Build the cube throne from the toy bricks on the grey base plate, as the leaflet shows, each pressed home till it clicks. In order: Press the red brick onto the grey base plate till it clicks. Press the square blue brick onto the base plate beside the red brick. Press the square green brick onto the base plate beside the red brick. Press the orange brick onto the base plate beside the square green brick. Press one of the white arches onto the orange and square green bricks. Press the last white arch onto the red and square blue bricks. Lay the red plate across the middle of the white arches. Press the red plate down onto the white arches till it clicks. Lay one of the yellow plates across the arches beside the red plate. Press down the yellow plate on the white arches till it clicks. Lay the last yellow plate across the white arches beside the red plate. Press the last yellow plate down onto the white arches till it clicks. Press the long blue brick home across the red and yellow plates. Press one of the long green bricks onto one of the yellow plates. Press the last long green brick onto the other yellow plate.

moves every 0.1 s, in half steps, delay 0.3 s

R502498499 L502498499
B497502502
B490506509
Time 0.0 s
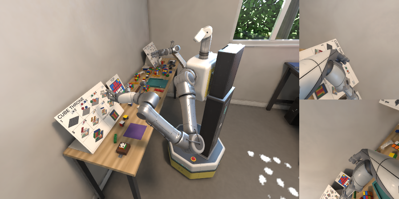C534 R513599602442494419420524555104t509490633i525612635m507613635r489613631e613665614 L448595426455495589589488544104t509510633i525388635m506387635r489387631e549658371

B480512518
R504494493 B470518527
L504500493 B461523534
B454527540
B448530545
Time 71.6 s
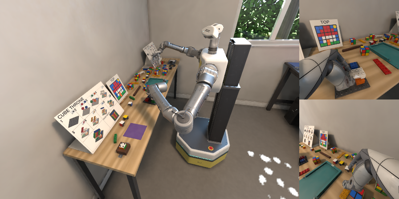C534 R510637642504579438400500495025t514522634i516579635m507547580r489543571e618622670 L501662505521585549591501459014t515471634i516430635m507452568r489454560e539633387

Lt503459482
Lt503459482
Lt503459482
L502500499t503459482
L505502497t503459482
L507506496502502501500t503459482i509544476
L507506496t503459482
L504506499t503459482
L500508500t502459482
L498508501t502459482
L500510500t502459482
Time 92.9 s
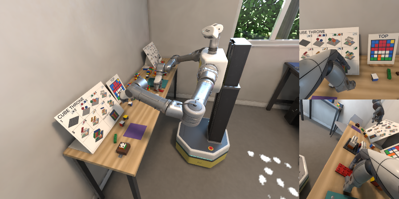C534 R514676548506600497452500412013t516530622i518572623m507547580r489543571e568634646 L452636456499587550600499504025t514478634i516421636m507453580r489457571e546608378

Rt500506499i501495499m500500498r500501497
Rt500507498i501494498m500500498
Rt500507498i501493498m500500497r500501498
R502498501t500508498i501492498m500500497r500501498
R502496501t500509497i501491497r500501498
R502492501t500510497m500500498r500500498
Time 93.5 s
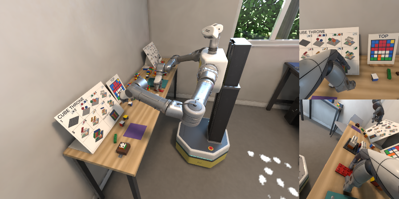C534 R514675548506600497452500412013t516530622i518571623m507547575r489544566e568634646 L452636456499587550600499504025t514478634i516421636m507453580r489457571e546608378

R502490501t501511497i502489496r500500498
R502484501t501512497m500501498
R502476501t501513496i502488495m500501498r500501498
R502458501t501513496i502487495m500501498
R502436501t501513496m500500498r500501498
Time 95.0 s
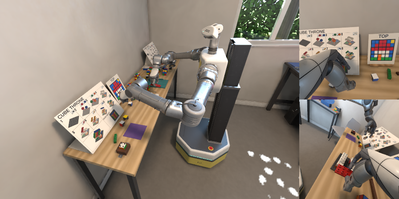C534 R505650528507600497452501412013t516531622i518571624m507548568r489547560e548619631 L452636455499587549600499504025t514478634i516421636m507453580r489457571e546608378

R483546459499500502500t501513496
R494536484t501513496
R501522498t501513496
R503510503t501513496
R501504502t501513496
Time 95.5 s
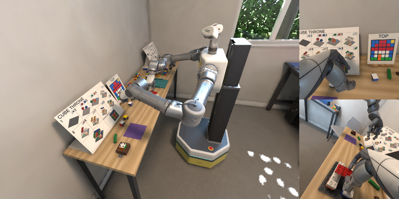C534 R496657509507600498453502412013t516531622i518571624m507548568r489547560e538621613 L452636455499587550600499504025t514478634i516421636m507453580r489457571e546608378

Rt501513496
Rt501513496
Rt501513496
Rt501513496
Rt501513496
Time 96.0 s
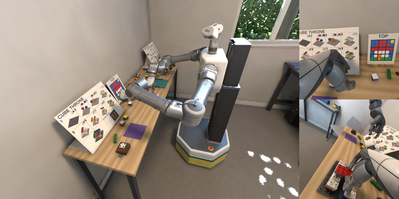C534 R496660509507600498452501412013t516531622i518571624m507548568r489547560e539623613 L452636456499587550600499504025t514478634i516421636m507453580r489457571e546608378

Rt501513496
Rt501513496
Rt501513496
R504500501499500498500t501513496
R503502503497502495500t501513496
R501502502495504494500t501513496
R501504504494504492500t501513496
R501506502t501513496
R501506502497500497500t501513496
R504506501t501513496
R504506501
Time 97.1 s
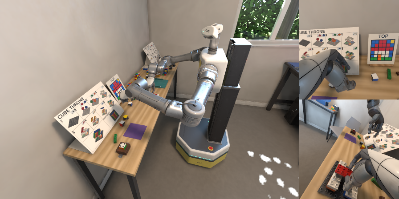C534 R496661509511599494451501413013t516531622i518571624m507548568r489547560e539625613 L452636456499587550600499504025t514478634i516421636m507453580r489457571e546608378

R502504501
R502504501
hold
hold
hold
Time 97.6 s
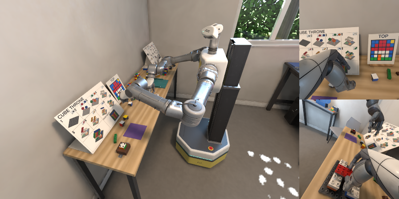C534 R496663509513599493451500413013t516531622i518571624m507548568r489547560e540626614 L452636456499587550600499504025t514478634i516421636m507453580r489457571e546608378

hold
Rt501507498i501493497
R502500501t500499500i500499500
R502498501i500501500
Rt500499500
R503492503t500499500i500502500
R503486503t500497500i500503500m500500502r500499502
R502476501t499496500i499503500m500499506r500498505
R502468501m500500506r500497507
R502472501t500499500m500500507r500498507
R504482501m500500506r500499505
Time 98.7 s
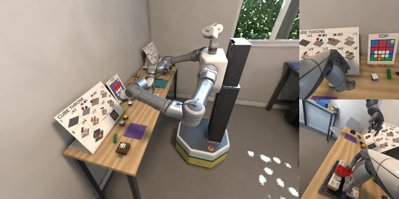C534 R496662509513599493451500413016t516529622i518573624m507548569r489546561e540626614 L452636456499587550600499504025t514478634i516421636m507453580r489457571e546608378

R504490501r500500503
hold
R502498501m500500501r500500501
hold
Ri500501500
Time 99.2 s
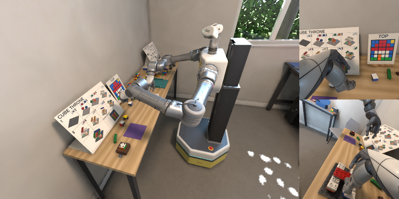C534 R496657509513599493451500413019t516526622i518575624m507547579r489543570e539622614 L452636456499587550600499504025t514478634i516421636m507453580r489457571e546608378

Rt501509502i499512503m500499507r500500502
Rt506535502i501537504m498511535r500499517
Rt511560491i505559494m497558554r497527551
Rt512563479i510559480m498605528r493582550
Ri510538479m500602490r493605516
Rr495582479
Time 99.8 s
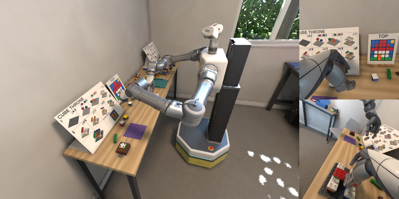C534 R496657509513599493451500413012t519548626i517603629m506551606r489541584e539622614 L452636456499587550600499504025t514478634i516421636m507453580r489457571e546608378

Rt501504496i503504496m501512491r499526486
Rt500498501i497489511m500491507r500504496
Rt498488501i490459528m499449523r501479513
Rt496471494i490424529m500404501r504426512
Rt494452482i496416514m502406464r507400476
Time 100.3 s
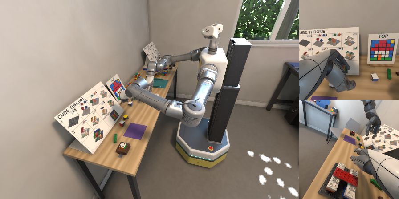C534 R496657509513599493451500413040t529601605i528652608m504661615r481650612e539622614 L452636456499587550600499504025t514478634i516421636m507453580r489457571e546608378

Rt495460482m503444449r507425449
Ri502470496m502484468r503472452
Ri500490497m501497489r501497478
Rt500497498m500500494r500500492
hold
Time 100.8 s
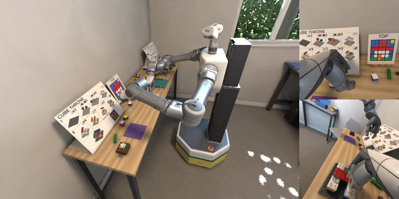C534 R496657509513599493451500413000t523552590i519558636m506548589r489544585e539622614 L452636456499587550600499504025t514478634i516421636m507453580r489457571e546608378

R496502505m500500497r500500499
R493506510
R495504509i500502501
R499500504
hold
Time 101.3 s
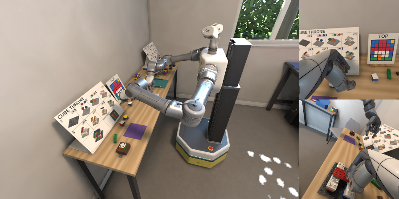C534 R495657510513599493451500413000t522547587i519549634m506547580r489543572e539623614 L452636455499587550600499504025t514478634i516421636m507453580r489457571e546608378

Ri499501500
R502500501
R502504501
R502510499500502500500
R502512499
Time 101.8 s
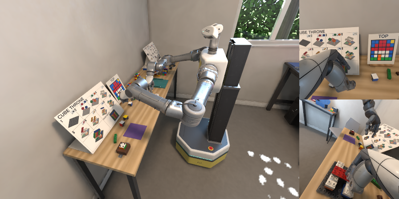C534 R494658510513599493451500413000t522547587i519550634m507547580r489543572e539623614 L452636456499587550600499504025t514478634i516421636m507453580r489457571e546608378

R504512501i500502501
R504516501
R504524501
R503532503i499503501
R505534504i499504501
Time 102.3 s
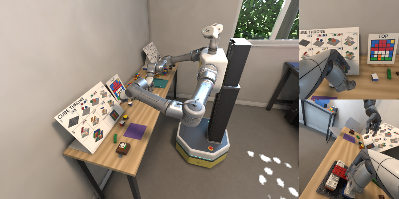C534 R494660510512599493450500414000t522547587i519549634m507547580r489543572e539624614 L453636455499587550600499504025t514478634i516421636m507453580r489457571e546608378

R505534506
Ri498508503
R507520506502500499500i498510503
R507506506i498511504
R505492506
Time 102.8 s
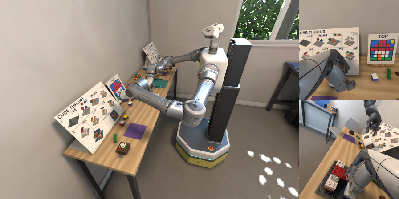C534 R494661509512599492450499413000t522546587i520546632m507547580r489543572e540626613 L453636455499587550600499504025t514478634i516421636m507453580r489457571e545608378

R503480503i499507502
R504480501i499506502
Ri500501500
Ri500499500
hold
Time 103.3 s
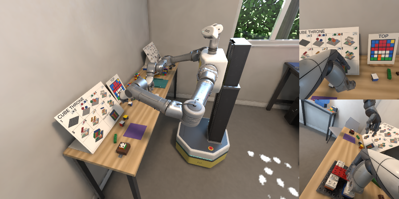C534 R494659510512599493450500413000t522547587i518553635m507547580r489543572e539624614 L452636456499587550600499504025t514478634i516421636m507453580r489457571e545608378

R502496501
R502484501
R504470507
R508460536501506504500
R511456568504512507500
R514470594506516508500
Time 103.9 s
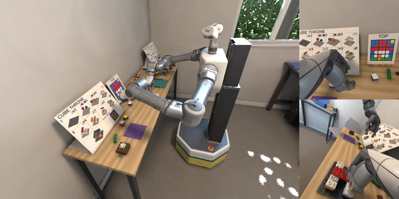C534 R495657510512599493450500413000t522547587i519552635m507547580r489543572e539623614 L452636456499587550600499504025t514478634i516421636m507453580r489457571e546608378

R517486607506518508500
R517496613508520509500
R517500611508520509500
R517500613508520509500
R517500613508520507500
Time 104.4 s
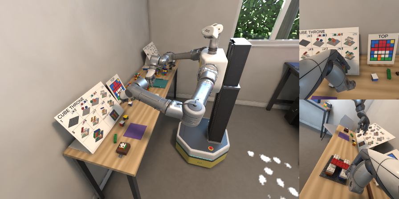C534 R497649529505600495441499420000t522548587i519552635m507547580r489543572e547619629 L453636456499587550600499504025t514478634i516421636m507453580r489457571e546608378

R517500613510520507500
R517500611510520507500
R515500611510520507500
R515500611510520507500
R515500613511520505500e578476548
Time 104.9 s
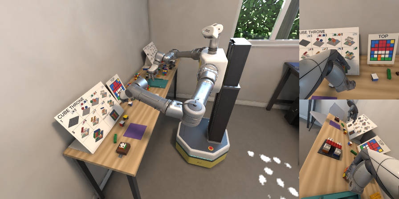C534 R501649559497600502427499432000t522548587i519552635m507547580r489543572e565617650 L452636456499587550600499504025t514478634i516421636m507453580r489457571e546608378

R515500611511520505500e579472544
R515498611511520505500
R515500611511520505500
R515500613513520506500
R517500611513520506500
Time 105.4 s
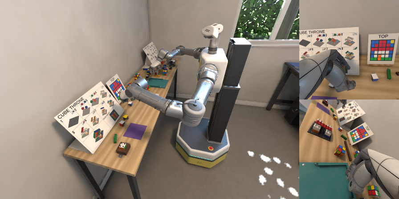C534 R504649589492599512415500447000t522548587i519552635m507547580r489543572e587612663 L452636456499587550600499504025t514478634i516421636m507453580r489457571e546608378

R515500611511520505500
R514502610512520503500
R514516602512518503500
R513528585510516503500
R508534552508510502500
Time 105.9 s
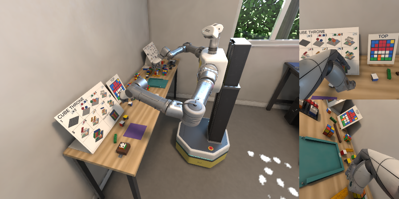C534 R508649619490597524407499463000t522548587i519552635m507547580r489543572e607606670 L453636456499587550600499504025t514478634i516421636m507453580r489457571e546608378

R505530520
R501518502
hold
R502500499
hold
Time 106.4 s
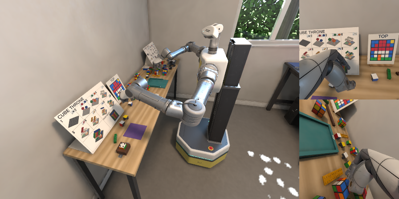C534 R510656638492595531403500474000t522548587i519552635m507547580r489543572e617606671 L453636456499587550600499504025t514478634i516421636m507453580r489457571e546608378

hold
hold
R500510500
R500526500
R500546500
R501558498
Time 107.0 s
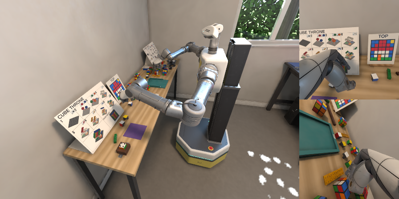C534 R510657638491594532403500474000t522548587i519552635m507547580r489543572e617607671 L453636456499587549600499504025t514478634i516421636m507453580r489457571e546608378

R502552499
R502536501
R502520501
R502510499
R508502494
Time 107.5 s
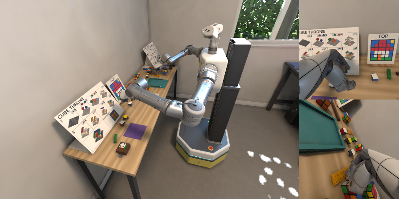C534 R510670638492595532403500474000t522548587i519552635m507547580r489543572e616614671 L452636456499587549600499504025t514478634i516421636m507453580r489457571e546608378

R514502487
R523502480e504496501
R529502473
R531502472i500499500
R529502473
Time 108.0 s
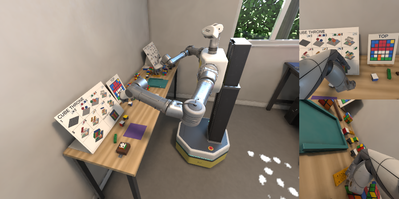C534 R511671636491594532403500474000t522548587i518552635m507547580r489543572e617616670 L453636456499587550600499504025t514478634i516421636m507453580r489457571e546608378

R526502476
R520500483
R511492491
R506484495498500499500i500502501
R502480501496496499500
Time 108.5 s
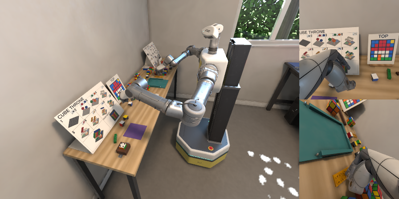C534 R518672629491594532403500474000t522548587i519550634m507547580r489543572e619616671 L453636456499587550600499504025t514478634i516421636m507453580r489457571e545608378

R501478502494492498500i500501500
R501468502490484497500
R503458503487476494500
R503452505485472494500
R501452502485472494500
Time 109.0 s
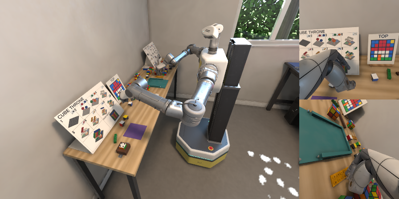C534 R519668628491596528405500470000t522548587i519551634m507547580r489543572e620613671 L453636456499587550600499504025t514478634i516421636m507453580r489457571e546608378

R501462502488480497500
R501476502492488498500
R502488501
hold
hold
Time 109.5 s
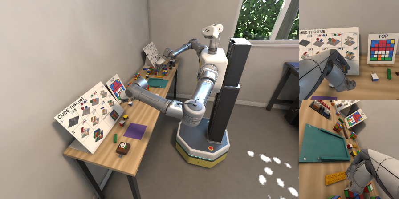C534 R519657628491598516413500450000t522548587i519552634m507547580r489543572e624598672 L453636456499587550600499504025t514478634i516421636m507453580r489457571e546608378

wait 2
Ri500498500
Rt499501508i499507502
Rt496492531i497528505
Rt490467546i497548503
Rt488448535i499549497
Rt491455514i500532495
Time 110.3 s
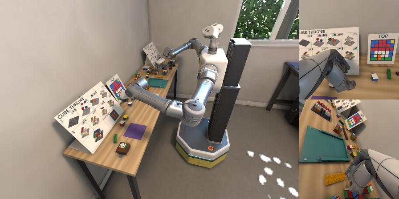C534 R519656628491599515414500449000t522548592i518556636m507547580r489543572e624597672 L453636456499587550600499504025t514478634i516421636m507453580r489457571e546608378

Rt496473499
Ri500507498
hold
R502498501500498500500t500503501i500498501
R502500501498494499500t501508501i500494501
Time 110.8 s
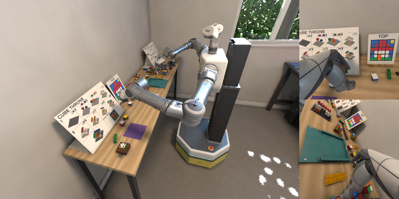C534 R519656628491599515414500449070t509493634i516611634m507547580r489543572e624597672 L453636456499587549600499504025t514478634i516421636m507453580r489457571e546608378

R501502502496490499500t501511501i500491501
R501504504493482494500t502511500i500491500
R499504504492474491500t502510499i500491500
R499504502490468491500t502509496i500491498
R499506502490464491500t502509492i500490494
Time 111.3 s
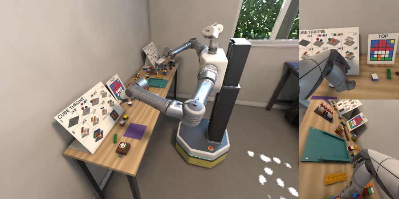C534 R519657628491599512417500444059t510500634i516603636m507547580r489543572e624596672 L453636456499587550600499504025t514478634i516421636m507453580r489457571e546608378

R499506504490464491500t502509490i500490491
R499506502489464488500t502507493i500490491
R498506501491464487500t501503496i500496495
R498506501493464488500t500501498i500496497
R499508502494466486500t500501499
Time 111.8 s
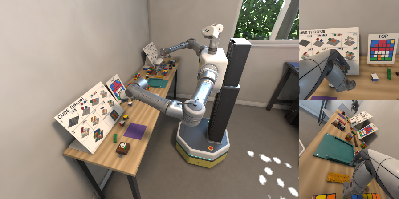C534 R518659629498600502438500422034t514517625i516586628m507547580r489543572e618597672 L453636456499587549600499504025t514478634i516421636m507453580r489457571e546608378

R499506502495470488500
R498504499496478491500t500501502
R500502500498486493500t500502501i501496499m500500499r500500499
Rt500500499i500500501m500499500r500501500
Rt500501499i500499500m500499500
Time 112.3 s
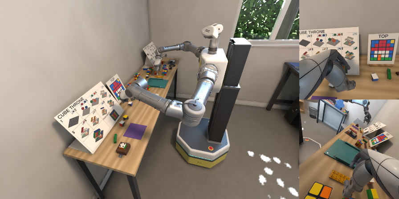C534 R518661629509600496465500406029t515519622i517581623m507547580r489543572e606604670 L452636456499587549600499504025t514478634i516421636m507453580r489457571e546608378

R502498501i499502500m500500501
Ri500501500
Rr500499500
hold
R502500499
R504512499
R506526500e498506499
R509546498
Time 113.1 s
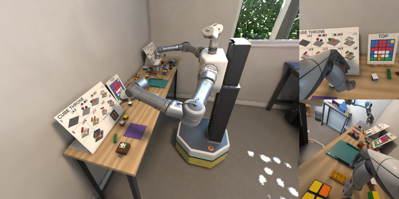C534 R518661629512599496469500405027t515520622i517580623m507547581r489543572e602605669 L452636456499587549600499504025t514478634i516421636m507453580r489457571e546608378

R509560496
R507554498
R504534499
R504516499
R502506501
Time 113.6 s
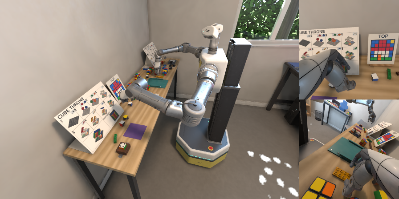C534 R519670628512599496468500405027t515520622i517580623m507547581r489543572e603608669 L453636456499587550600499504025t514478634i516421636m507453580r489457571e546608378

hold
hold
hold
Rt500503500i500497500
Rt501505500i501495500
